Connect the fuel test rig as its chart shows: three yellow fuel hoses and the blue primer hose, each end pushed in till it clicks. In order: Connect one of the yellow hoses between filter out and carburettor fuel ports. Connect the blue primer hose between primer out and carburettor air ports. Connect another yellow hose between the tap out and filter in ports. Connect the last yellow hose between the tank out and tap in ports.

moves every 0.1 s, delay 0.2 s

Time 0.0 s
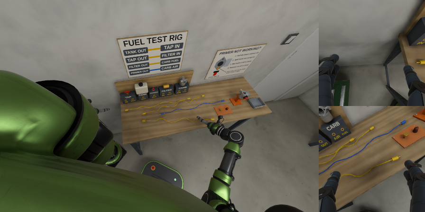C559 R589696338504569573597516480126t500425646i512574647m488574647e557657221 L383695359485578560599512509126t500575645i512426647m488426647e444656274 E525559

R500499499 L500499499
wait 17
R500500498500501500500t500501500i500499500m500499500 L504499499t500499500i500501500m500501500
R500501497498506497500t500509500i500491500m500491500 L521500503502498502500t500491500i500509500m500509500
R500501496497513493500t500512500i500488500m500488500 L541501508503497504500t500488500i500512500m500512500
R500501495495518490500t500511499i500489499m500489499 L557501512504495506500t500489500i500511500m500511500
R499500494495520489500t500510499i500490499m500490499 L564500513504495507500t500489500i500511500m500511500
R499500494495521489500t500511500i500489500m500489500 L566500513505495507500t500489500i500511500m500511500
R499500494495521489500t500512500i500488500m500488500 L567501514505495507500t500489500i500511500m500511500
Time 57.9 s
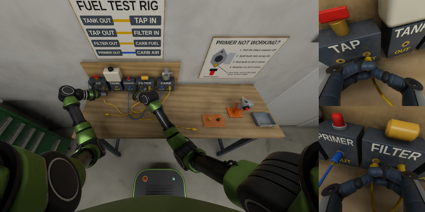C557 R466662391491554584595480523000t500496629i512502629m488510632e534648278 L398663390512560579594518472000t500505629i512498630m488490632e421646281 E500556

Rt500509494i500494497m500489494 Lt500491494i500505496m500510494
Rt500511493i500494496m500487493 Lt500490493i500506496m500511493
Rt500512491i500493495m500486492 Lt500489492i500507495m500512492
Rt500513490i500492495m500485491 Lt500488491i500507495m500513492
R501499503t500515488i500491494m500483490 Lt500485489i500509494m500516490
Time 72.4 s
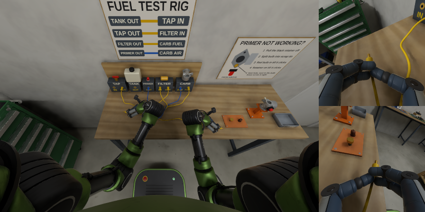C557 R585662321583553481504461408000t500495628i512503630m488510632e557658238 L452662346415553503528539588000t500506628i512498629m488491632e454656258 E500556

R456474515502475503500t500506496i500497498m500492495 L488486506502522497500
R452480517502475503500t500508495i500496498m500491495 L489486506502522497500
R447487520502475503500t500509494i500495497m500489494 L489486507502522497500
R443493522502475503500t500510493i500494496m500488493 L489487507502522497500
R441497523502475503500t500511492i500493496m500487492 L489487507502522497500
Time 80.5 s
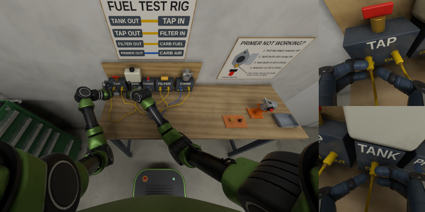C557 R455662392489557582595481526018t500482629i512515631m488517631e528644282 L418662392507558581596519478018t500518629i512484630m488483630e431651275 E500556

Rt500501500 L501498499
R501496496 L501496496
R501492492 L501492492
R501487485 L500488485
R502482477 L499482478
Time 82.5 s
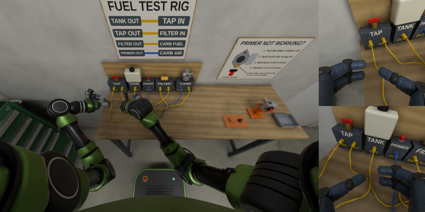C557 R459644358489557582595481526022t500480629i512519631m488519631e535653265 L414643358507558581596519478022t500520630i512481631m488481630e435656258 E500556

hold
hold
hold
hold
hold
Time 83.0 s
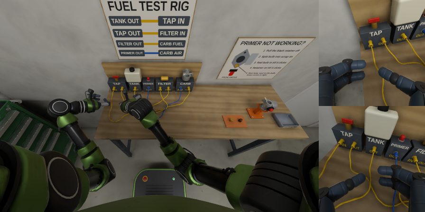C557 R459644358489557582595481526022t500480629i512519631m488519631e535653265 L414643358507558581596519478022t500520630i512481631m488481630e435656258 E500556

hold
hold
hold
hold
hold
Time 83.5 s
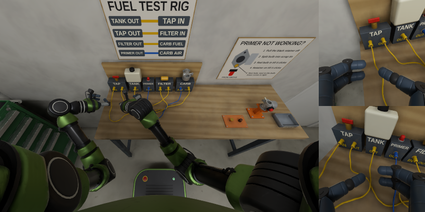C557 R459644358489557582595481526022t500480629i512519631m488519631e535653265 L414643358507558581596519478022t500520630i512481631m488481630e435656258 E500556

done
